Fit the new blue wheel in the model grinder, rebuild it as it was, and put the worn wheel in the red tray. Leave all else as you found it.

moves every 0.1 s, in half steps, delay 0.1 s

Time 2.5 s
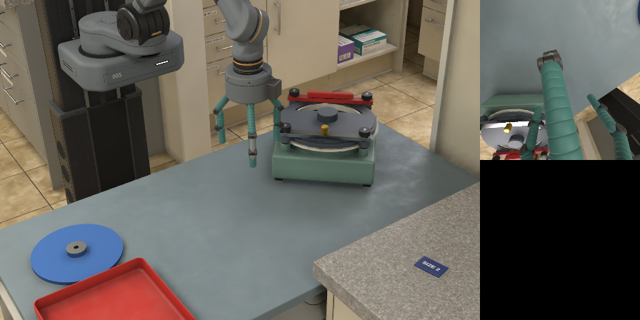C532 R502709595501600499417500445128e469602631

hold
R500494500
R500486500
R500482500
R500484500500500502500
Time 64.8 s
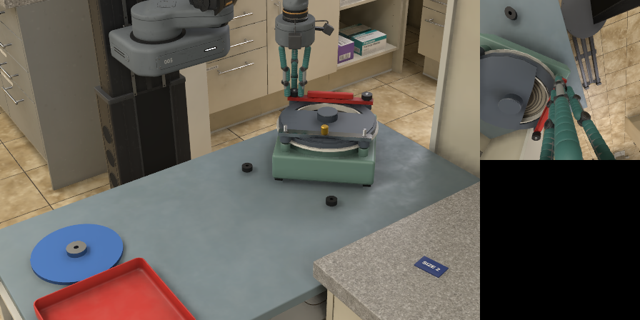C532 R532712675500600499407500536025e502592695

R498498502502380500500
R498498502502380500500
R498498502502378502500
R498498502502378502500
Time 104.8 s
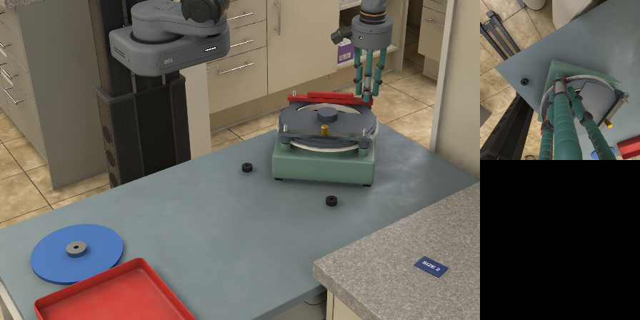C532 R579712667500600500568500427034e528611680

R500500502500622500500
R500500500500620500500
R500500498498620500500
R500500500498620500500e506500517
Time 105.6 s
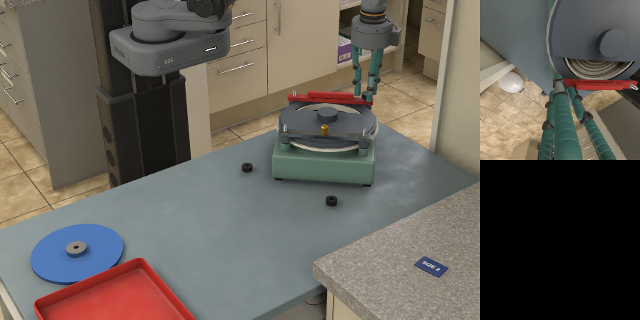C532 R579711667500600500413500450034e529611684

R500500502498622500500
R500500502498620500500
R500500500498620500500
R500500498500620500500
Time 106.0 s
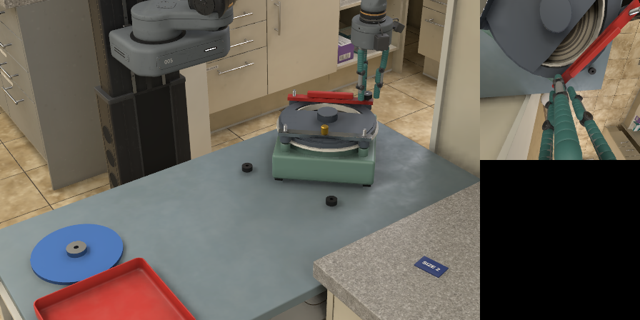C532 R579711667500600500407500537034e530611687

R500500500500620500500
R500500500498620500500
R502500502498620500500
R500500502498622500500
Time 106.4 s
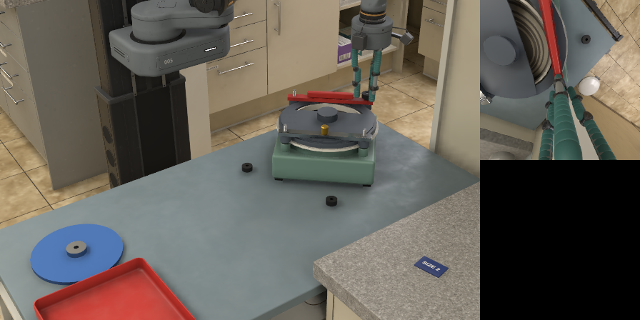C532 R579711667500600500470500596034e530612688

R500500500500614500488
R500500500500570500500
R500500500500526500500
hold
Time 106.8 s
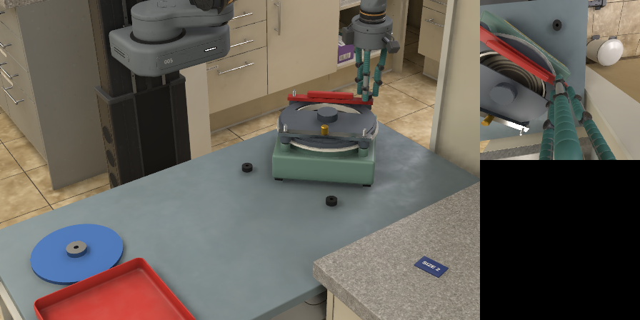C532 R579711667500600500535500594027e530614690

R500500500
hold
R500500500500498500495
hold
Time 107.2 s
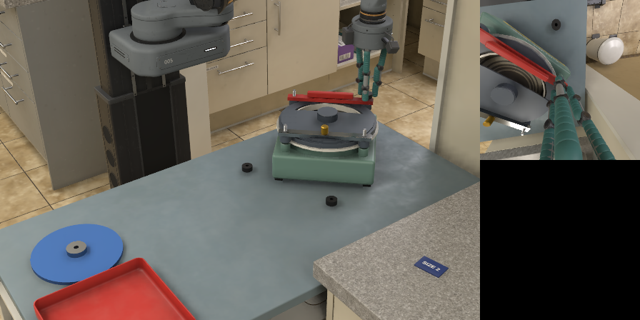C532 R579711667500600500535500594025e530614690

hold
R500500502500450500500
R500500502500400500500
R500500500500380500500
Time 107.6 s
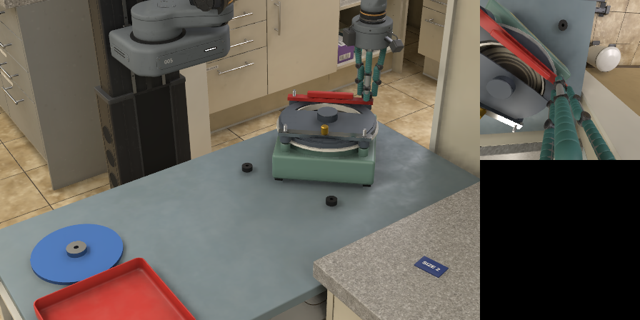C532 R579711667500600500500500600025e530613689

R500498500500380500500
R500498500502380500500
R500498502502380500500
R500498502502380500500
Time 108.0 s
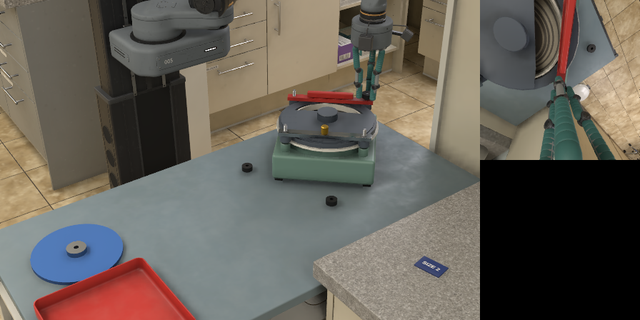C532 R579711667500600500429500571025e530612688

R500498502502380500500
R500498502502378500500e499498496
R500496502502378500500
R500496502502380500500
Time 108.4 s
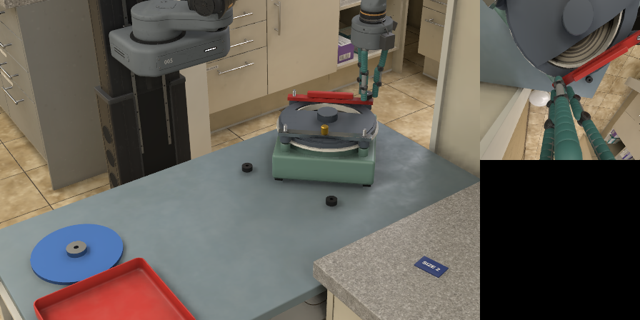C532 R579711667500600499403500478025e529611686

R500496502502380500500
R500496502502380502500
R500496502502378502500
R498496502502378500500
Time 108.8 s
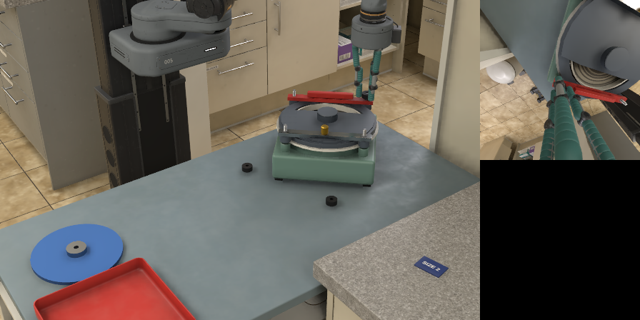C532 R579711667500600500446500416025e529611684

R498496502502380500500
R498494502502380500500
R498494502502380500500
R498494502502380502500
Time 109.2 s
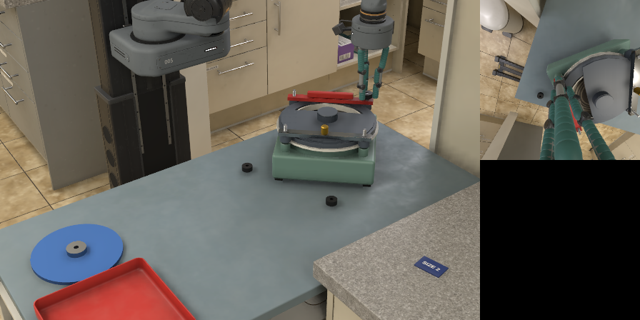C532 R579711667500600500543500410025e528611681

R498494502500378500500
R498494502500378500500
R498494502502380500500
R498494500502380500500
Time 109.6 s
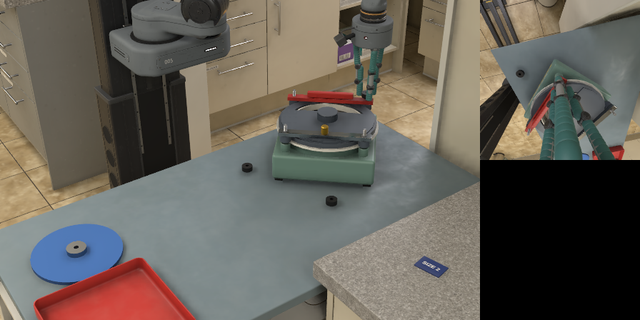C532 R579710667500600500597500477025e527611679

R498500500500388500500
R500500500500428500500
hold
hold
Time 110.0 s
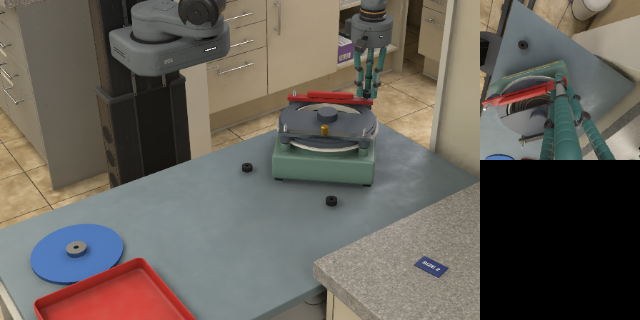C532 R579710667500600500595500531025e527612678

hold
hold
R500492500
R500486500
R500482500
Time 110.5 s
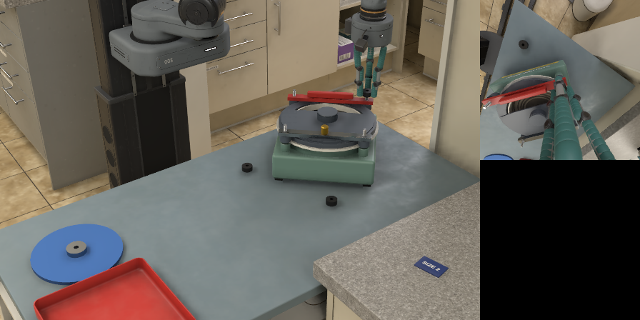C532 R579709667500600500595499531025e526611678

R499482504
R497474525
R496470550
R494480577498498502500
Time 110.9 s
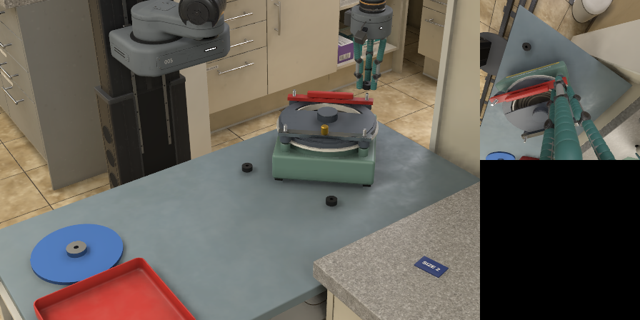C532 R578704670501600501595499530025e525609680

R494500591
R496536578
R496566558
R496588538
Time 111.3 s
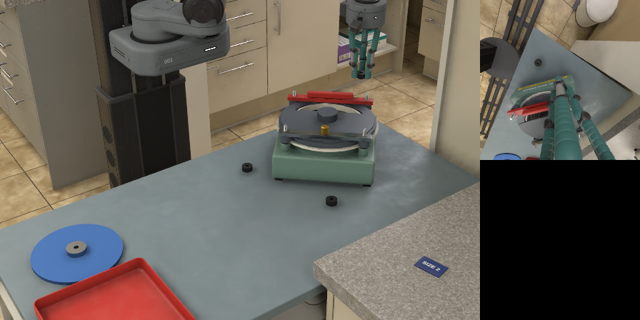C532 R577708687499600499595501531025e525607690

R497594525
R498598519
R499596515
R500586510
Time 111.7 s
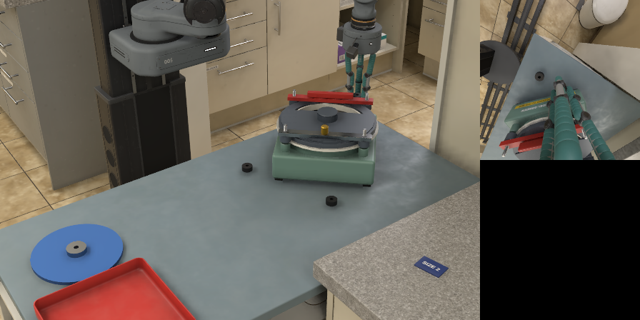C532 R577728693499600500595501531025e532615693

R500574508e531538510
R499554504
R500536502
R500520500500500498500
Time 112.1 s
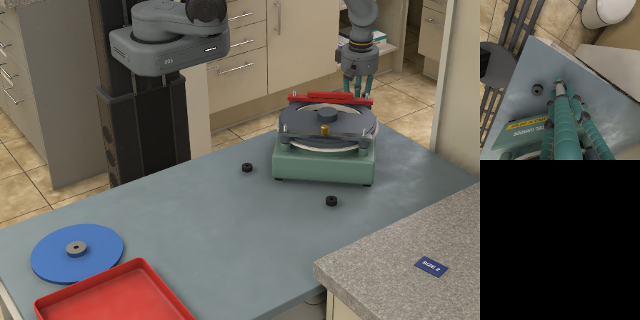C532 R577743695499600500595501531025e539624695

R500512498
R500506500
hold
hold
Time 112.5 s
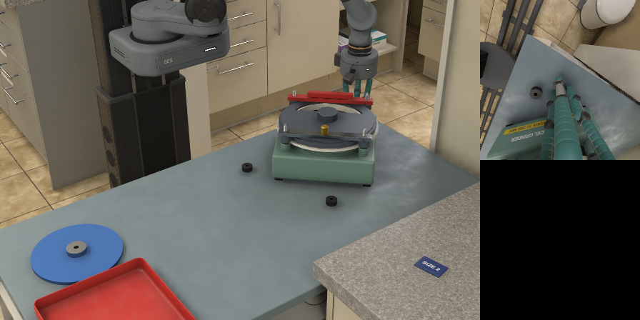C532 R577745695500600500595500531025e540625695

R500504500500500500511
hold
hold
hold
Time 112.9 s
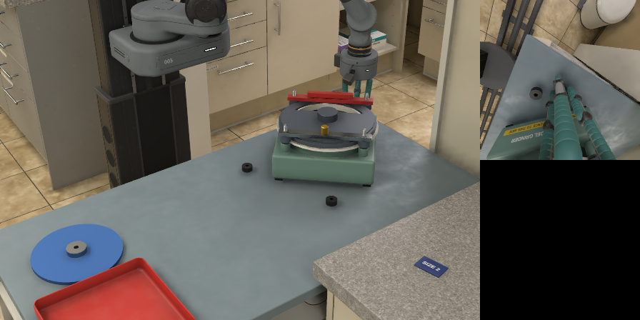C532 R577745695500600500595500531035e540626695

hold
hold
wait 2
R500478500
R500454498
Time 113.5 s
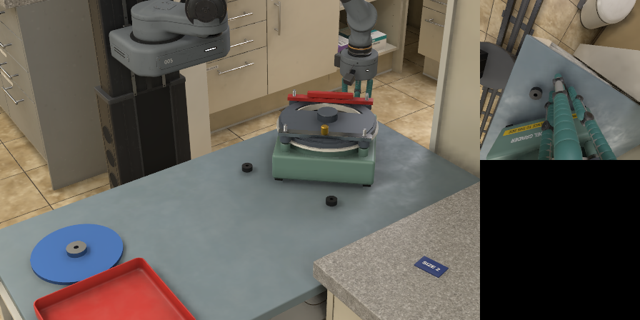C532 R577744695500600500595500531037e539624695

R497430496500498502500
R495416495
R494406493500498500500
R492402491
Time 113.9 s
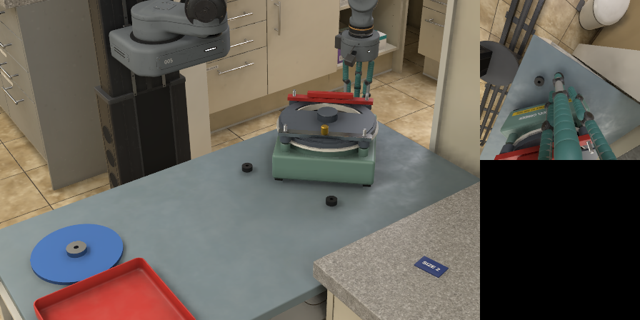C532 R576729694500600500595500532037e534617694

R489402488
R484406483500498502500
R470422465
R454442446
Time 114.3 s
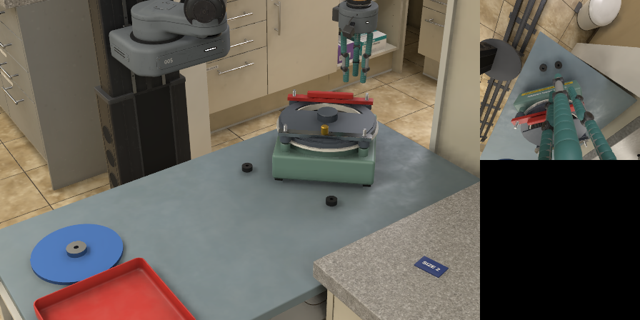C532 R572707689501600500594499533037e521603691

R441464433
R438482429500498502500
R443496434
R452506447500498502500
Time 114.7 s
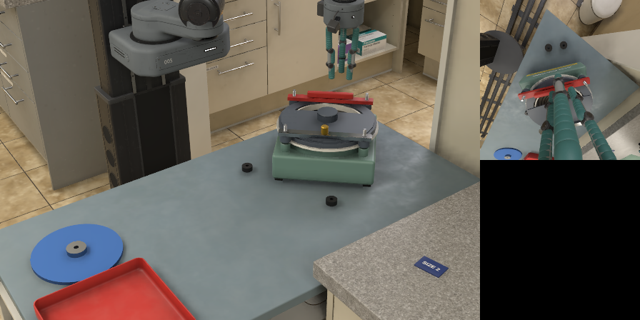C532 R561702676501600500594499534037e512598685

R468516464
R484520481
R495514495
hold
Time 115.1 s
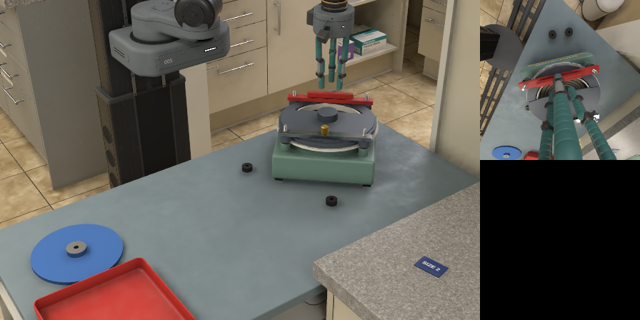C532 R555705670500600500594500535037e508597679

R500500500
hold
hold
hold
hold
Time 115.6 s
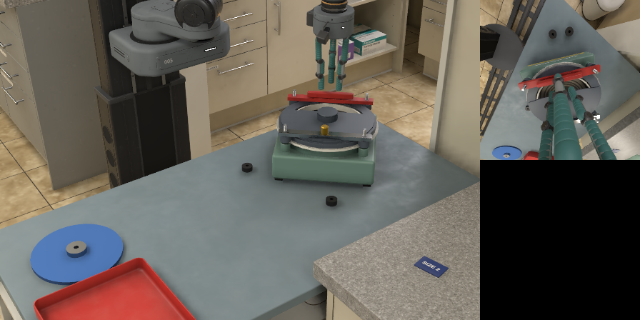C532 R555705670500600500594500535037e508597679

R500514500
R502528500
R500532500
R500530500
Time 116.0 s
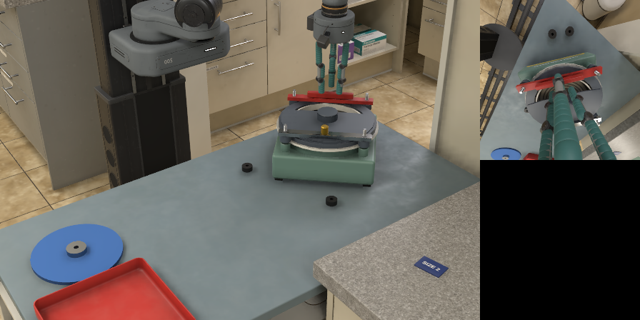C532 R555710670500600500594500535037e511599679

R500520500
R500510500
hold
hold
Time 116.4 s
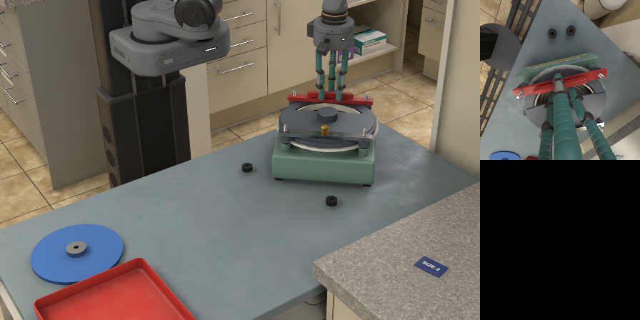C532 R555712670500600500594500535037e512600679

R500500500500500500479
hold
hold
hold
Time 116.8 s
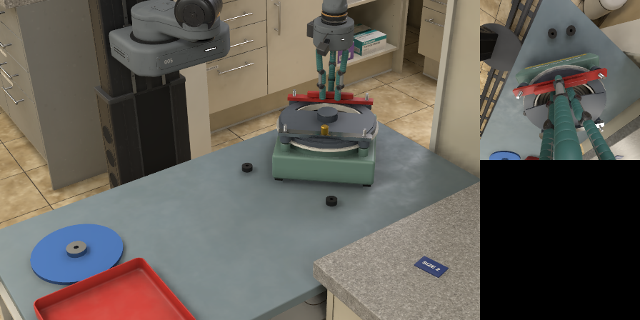C532 R555713670500600500594500534025e512600679

hold
hold
R500500500500500500493
hold
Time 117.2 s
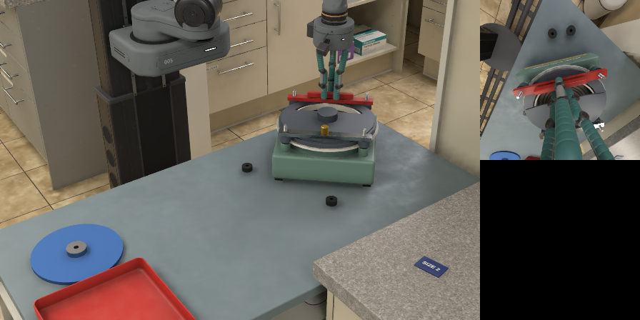C532 R555713670500600500594500535020e512600679

hold
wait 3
R500492500
R500482500
R500464500
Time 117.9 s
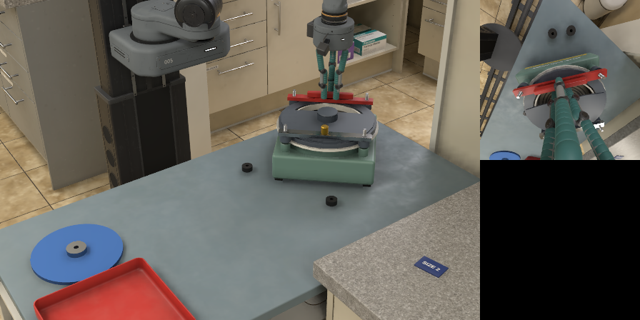C532 R555712670500600500594500534020e512600679

R495450497
R478444482
R458452464500502500500
R436472446500506500500
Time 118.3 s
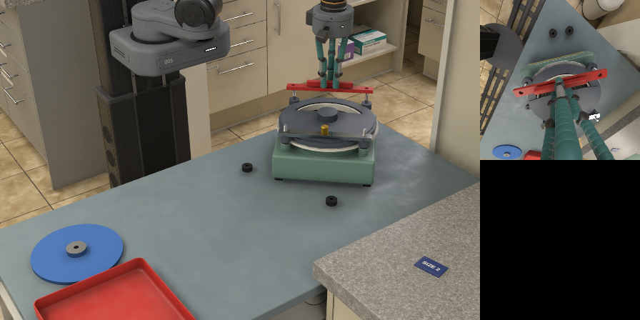C532 R552701667500600500594500534020e503595678

R421488433500508500500
R416496430500510502500
R416498430500512502500
R416500430500514502500
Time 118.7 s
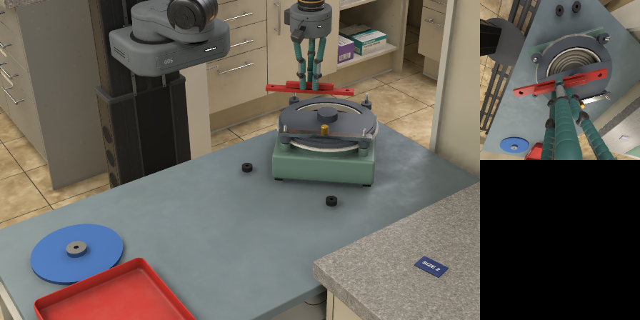C532 R536699653500600500596500528020e489591671

R416500430500516500500
R416500430500516500500
R416498430500514502500
R416500430498512502500
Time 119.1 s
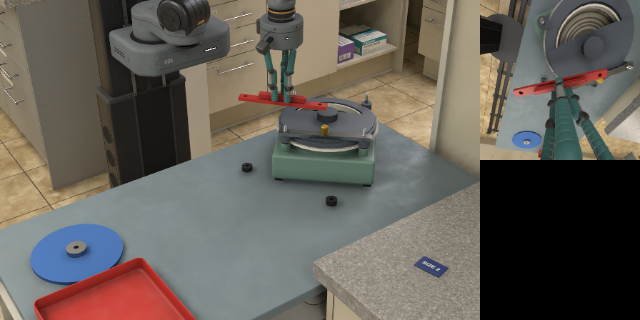C532 R518699638501600500598499517020e477590664

R418504429498512500500e462498473
R423522434500510500500
R431546445
R453576463498502502500
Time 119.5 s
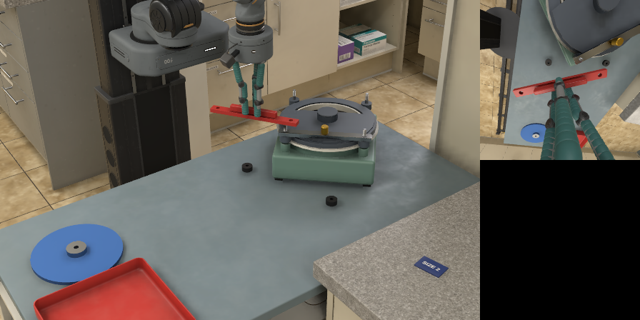C532 R500702623501600501600499510020e471591655

R475596479
R490606492
R495606497
R497598496
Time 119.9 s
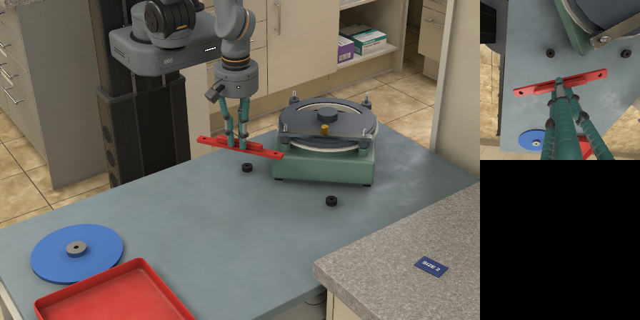C532 R495723619500600500600500509020e479600640

R498586498
R500564500
R500542502
R500524502
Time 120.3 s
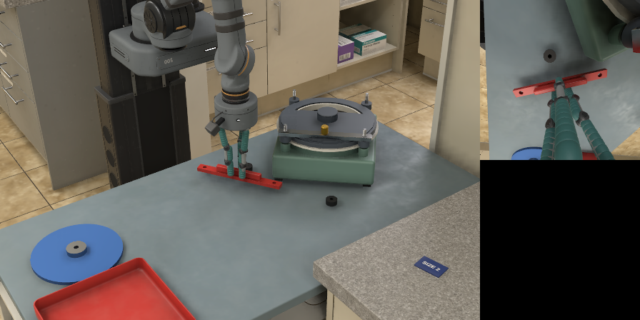C532 R494740618500600500600500509020e485611631

R500512500
R500504500
R500502500
hold
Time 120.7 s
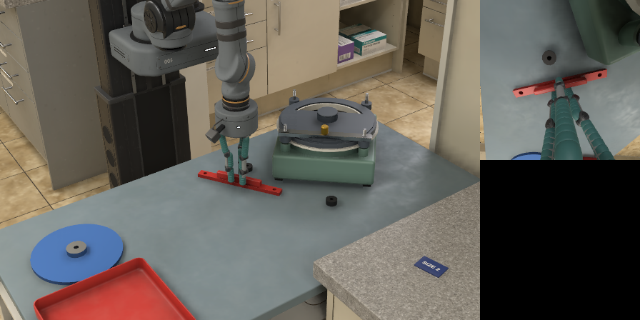C532 R494743618500600500600500509020e486612630

hold
R500502500500502500517
hold
hold
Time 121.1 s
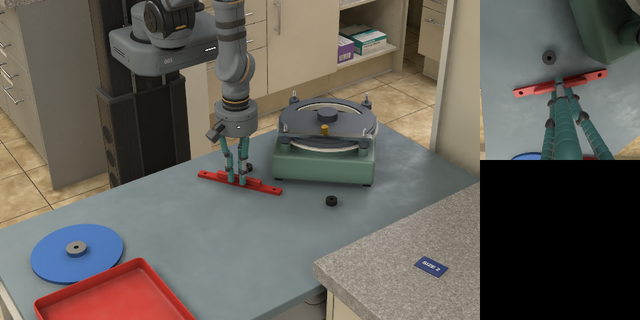C532 R494743618500600500600500508024e486612630

hold
hold
hold
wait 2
R502478500
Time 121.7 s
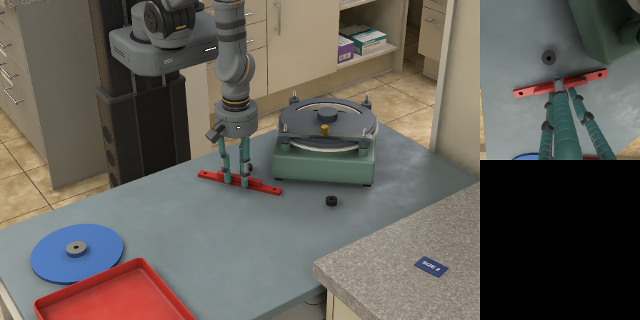C532 R494743618500600500600500508037e486612630

R504452501500506500500
R509426502500542500500
R513408501500582500494
R518400500500604500500
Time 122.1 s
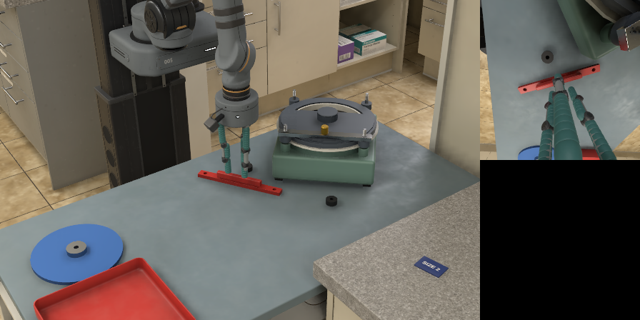C532 R495734618500600500600500496037e483605636

R523398501500608500500
R529402504500608502500
R542410504500606502500
R569438506500606502500
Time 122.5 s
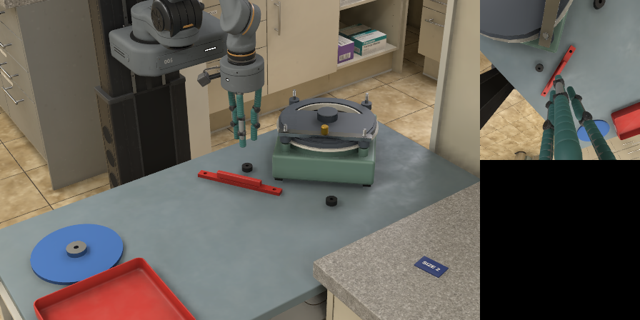C532 R500712619501600499569499427031e477594651

R592466509500608502500
R606484511500608502500
R609490512500606500500
R605494513500606498500
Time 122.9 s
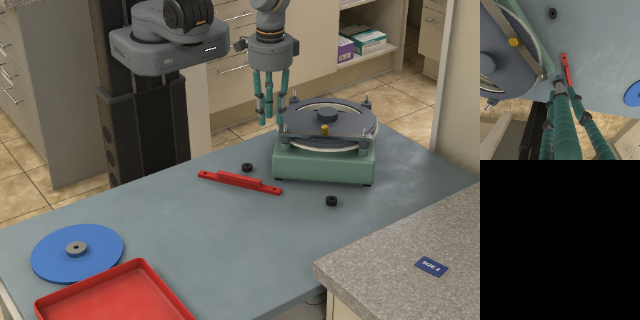C532 R517702620499600500497500400031e487594657

R602496511498606498500
R596502509498606500500
R582510510498600500500
R554518505498576498500
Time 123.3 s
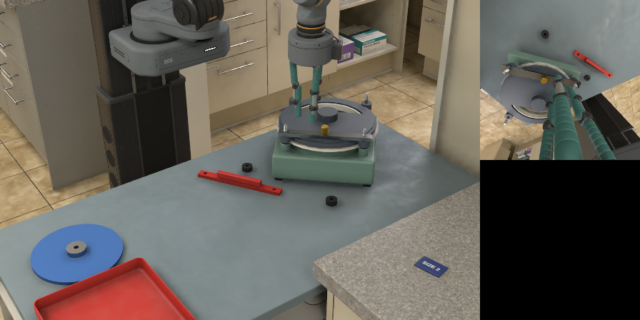C532 R539701623499600500427500432031e502600658

R529520502500546498500
R510512500500520498500
R502504500500506498500
R500500500
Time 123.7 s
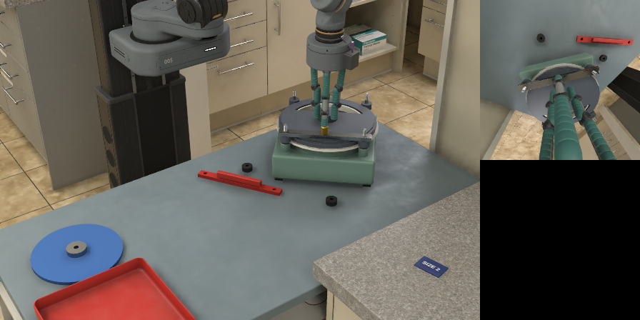C532 R547705624499600501406499465031e509604658

hold
hold
hold
hold
R500514500
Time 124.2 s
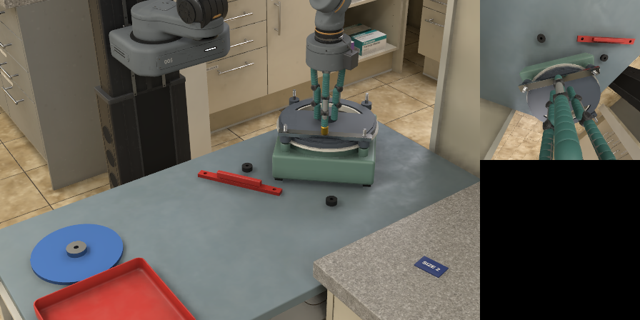C532 R547705624500600500406500465031e508604659

R500526500
R500532500
R500530500
R500520500
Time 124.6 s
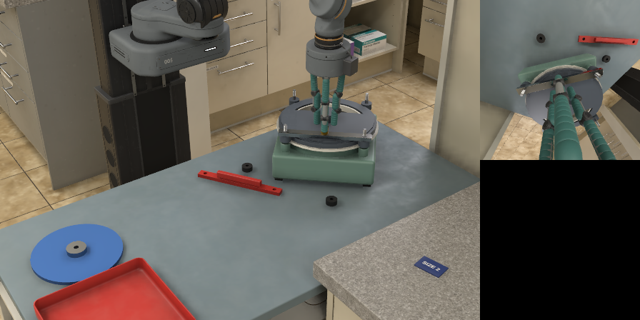C532 R547710624500600500406500465031e510606657

R498510500
hold
R500502500
hold
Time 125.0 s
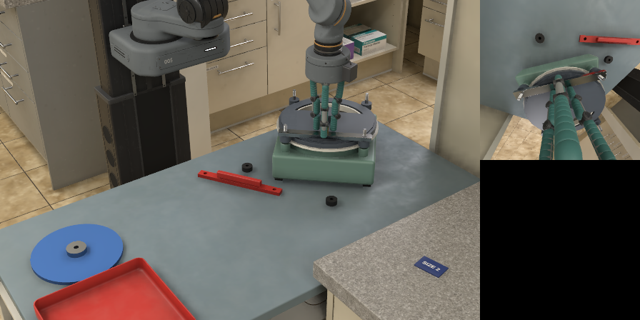C532 R547713624500600500406500465031e511607657

R500500500500500500481
hold
hold
hold
hold
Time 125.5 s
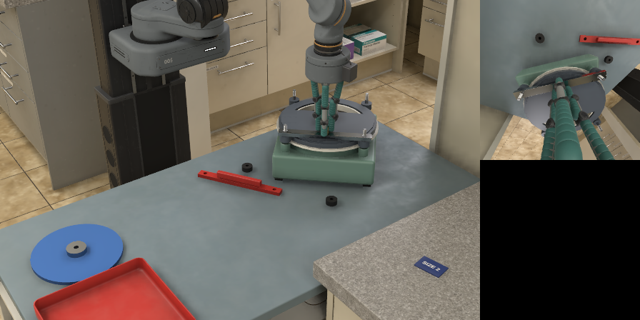C532 R547712624500600500406500465017e511607657

hold
R500500500500500500494
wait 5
R500492500
R500482500
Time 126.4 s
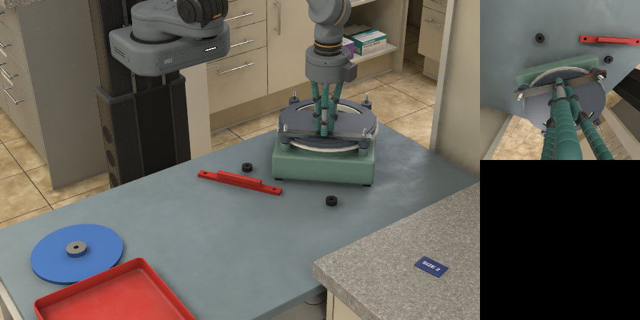C532 R547712624500600500406500465017e510606657

R500464500
R499448494
R494450473
R487466450
